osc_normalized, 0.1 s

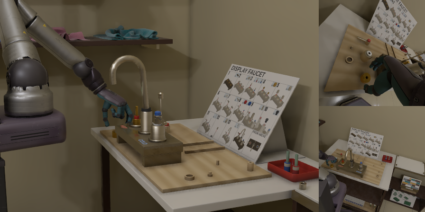R 428 141 63, 0 0 -100, 80 -60 0, 54, tips 15 12 124, 24 81 125, 7 81 125, -10 40 66, -22 39 59. Base. Camera -380 -1370 479, 54 82 -20, 84 -55 0

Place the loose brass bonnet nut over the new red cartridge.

[-0.002, 0.002, -0.036, 0.000, 0.000, 0.000, 0.08, 0.000, 0.000, 0.000, 0.000, -0.006, 0.000, 0.000, -0.006, 0.000, 0.000, 0.000, 0.000, 0.000, 0.000, 0.000, 0.000, 0.000, 0.000]
